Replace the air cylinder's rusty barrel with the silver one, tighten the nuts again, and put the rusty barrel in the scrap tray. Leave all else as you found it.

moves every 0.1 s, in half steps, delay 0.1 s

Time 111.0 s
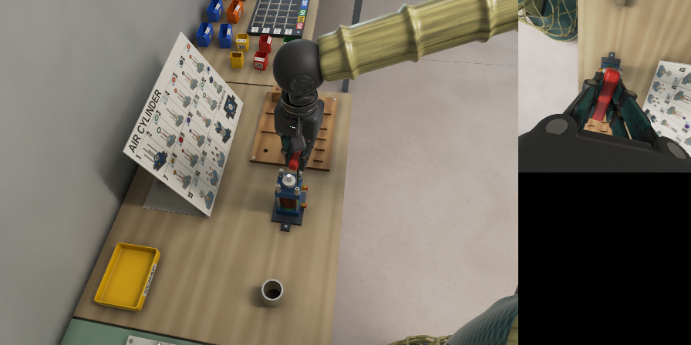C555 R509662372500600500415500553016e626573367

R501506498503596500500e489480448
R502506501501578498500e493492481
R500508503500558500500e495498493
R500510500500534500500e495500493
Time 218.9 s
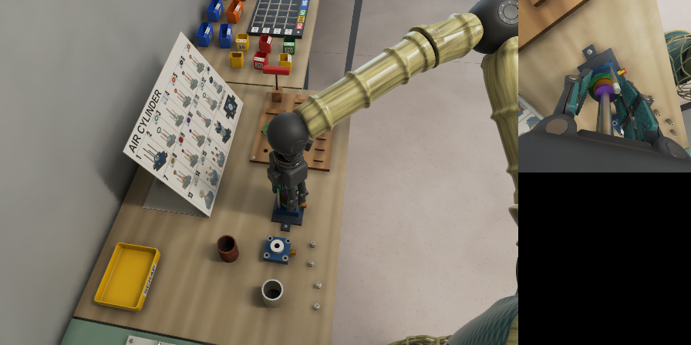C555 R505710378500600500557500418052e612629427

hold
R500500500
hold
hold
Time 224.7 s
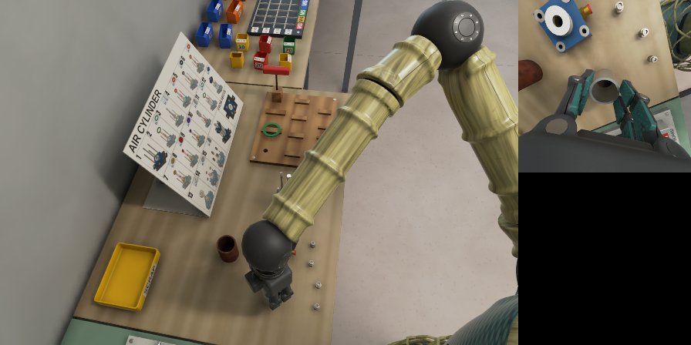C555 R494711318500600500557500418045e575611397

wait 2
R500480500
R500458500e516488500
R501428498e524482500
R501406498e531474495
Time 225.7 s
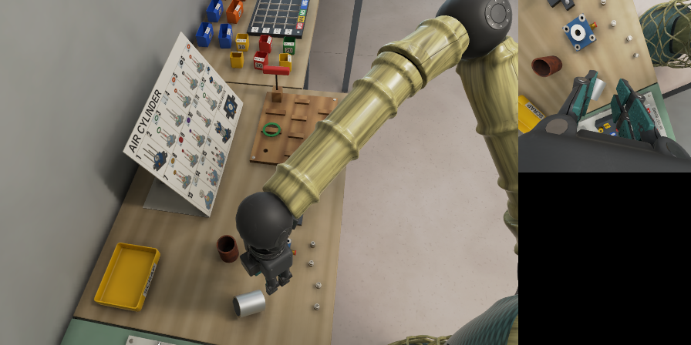C555 R494682318500600500557500418036e585602395

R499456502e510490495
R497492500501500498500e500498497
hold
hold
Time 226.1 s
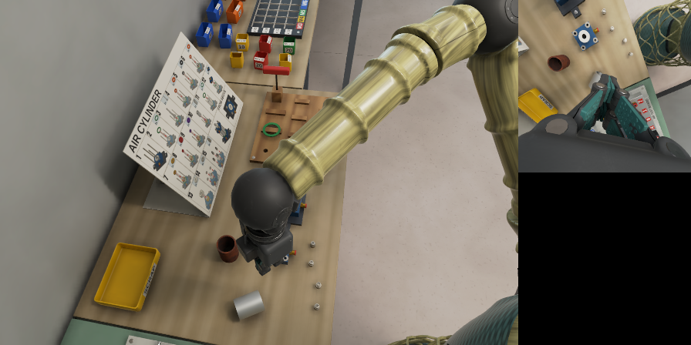C555 R494673319500600500557500418000e587601394

R493512496502502494540
R481528492505506488540
R468548486510508479540
R460560482512510474540e409514443
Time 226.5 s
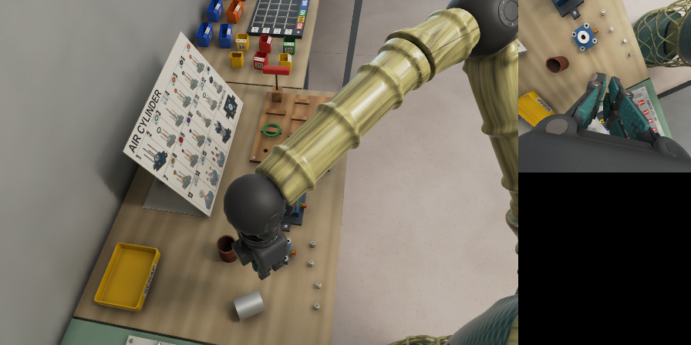C555 R491677318506600502554499416032e578601389

R454566479513512469528e396526437
R453568481516514469500e395530432
R454568479518512470500e399536427
R454568479516512472500e402544427
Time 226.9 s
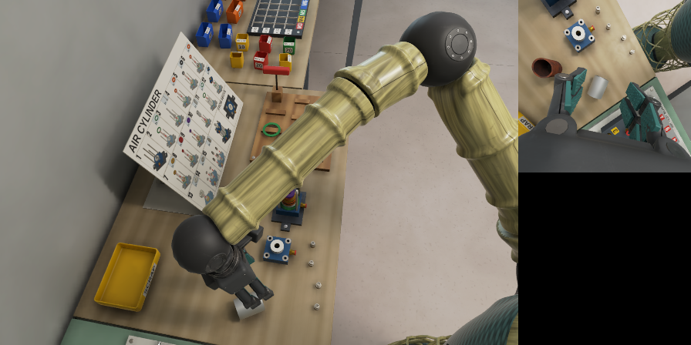C555 R481691314529595511546496411068e556608375

R454568479516512472500e406550425
R457564482518510473500e414552429
R466550484515508479500
R478534489509506487500
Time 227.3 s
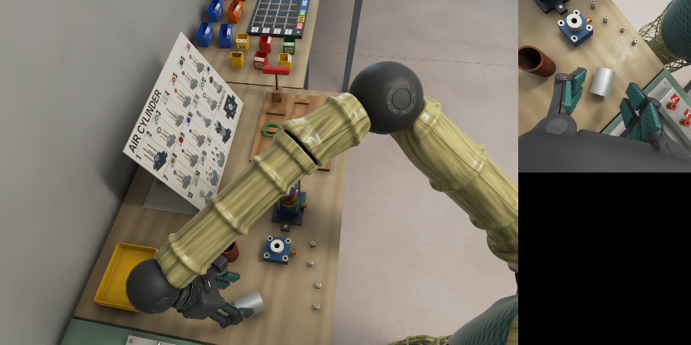C555 R472705310549585519538499407068e538619360

R490516497505502494500
hold
hold
hold
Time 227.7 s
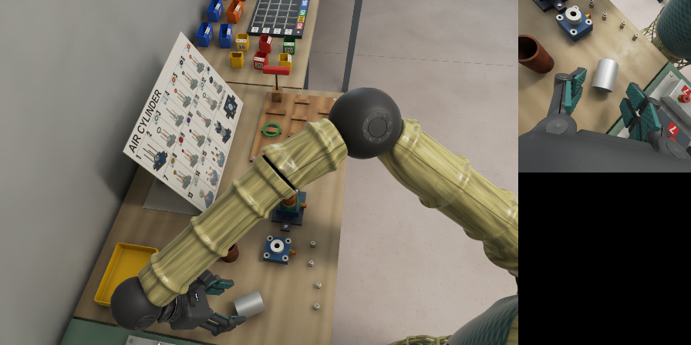C555 R470709309554582521536500407068e535621357

hold
R509512502
R519524506500498500500
R526532509500496500500
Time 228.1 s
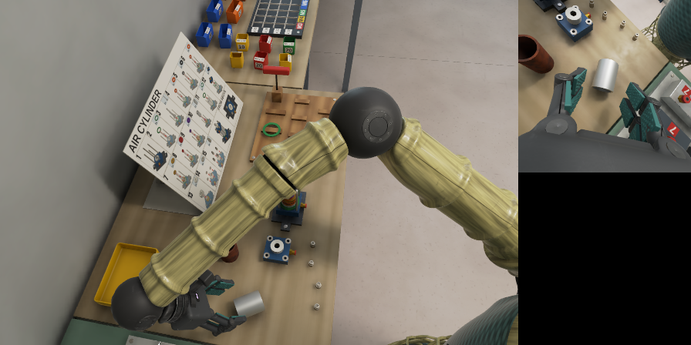C555 R471710309553582521536500407068e536621358

R529534509500496500500
R525532508e504508520
R518526507
R513522506
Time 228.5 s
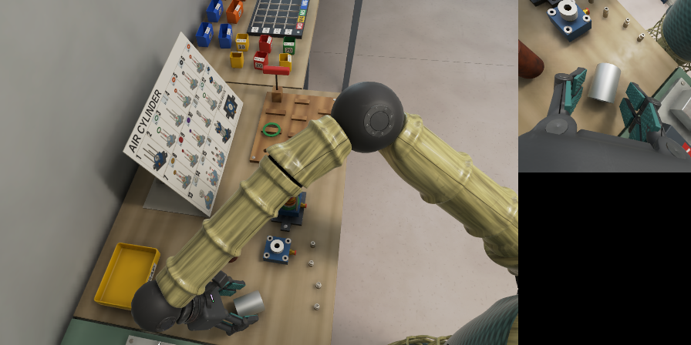C555 R476717311553582522538500408068e537622362

R513518503
R509510502
hold
hold
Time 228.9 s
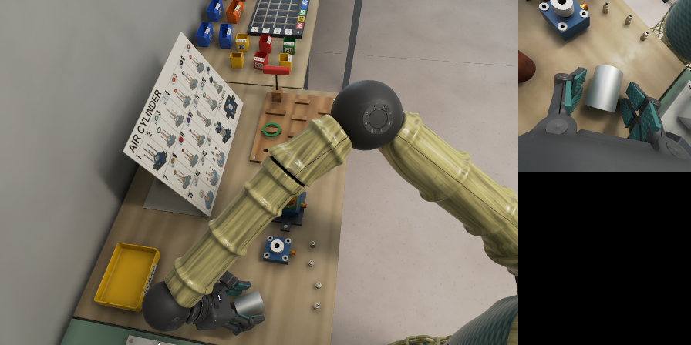C555 R479721312553582522538500408068e537622363

hold
R500500500500500500460
R500500500500500500460
R500500500500500500460
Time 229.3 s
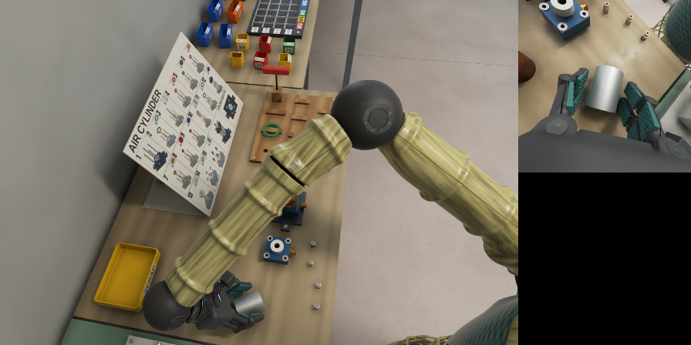C555 R478721312553582522538500408047e537622363

R500500500500500500460
R500500500500500500490
R500500500500500500490
R500500500500500500490
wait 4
R500482500
R500464500497500503500
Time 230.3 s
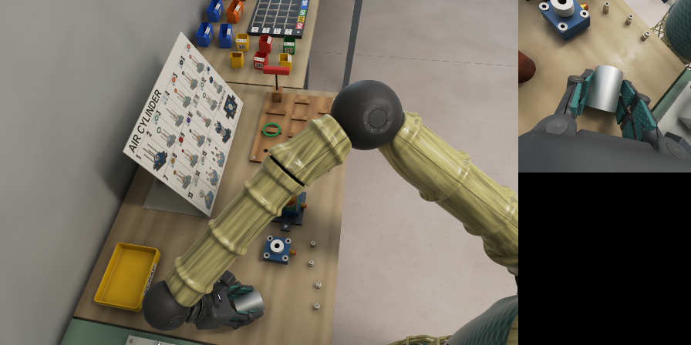C555 R478720312553582522538500408046e537622362

R498458499495500515500e530470518
R498464499495502525500e542466528
R497476500491502532500
R496490502490502536500
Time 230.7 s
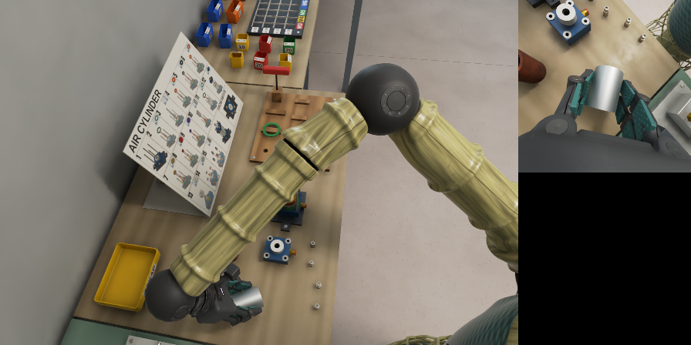C555 R478712312539590518537502407046e545615367

R496498502489502538500
R496500502489504538500
R496498502489504538500e552478544
R496498502489502538500
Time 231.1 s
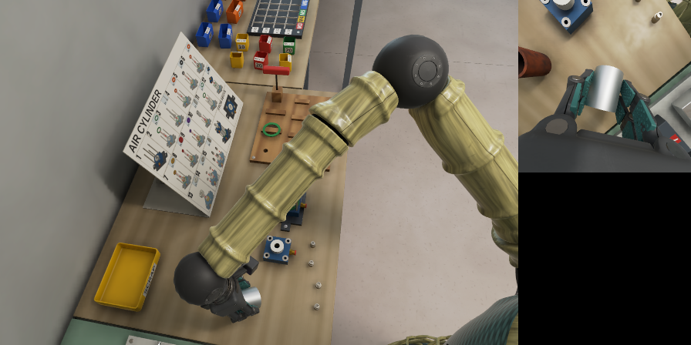C555 R477712312513599510534505406046e556609376

R496500502489502538500
R497500500489504538500
R497498500489504538500
R496498502487502536500e549484529
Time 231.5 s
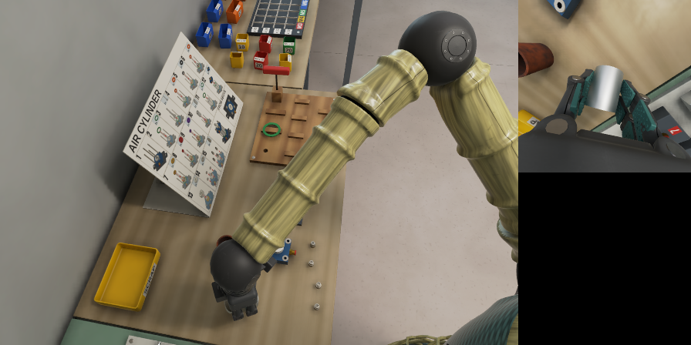C555 R476712313485599502531506405046e567604382

R495500503487502536500
R495500503487504536500
R496498502489504538500e546472502
R497496500489502538500
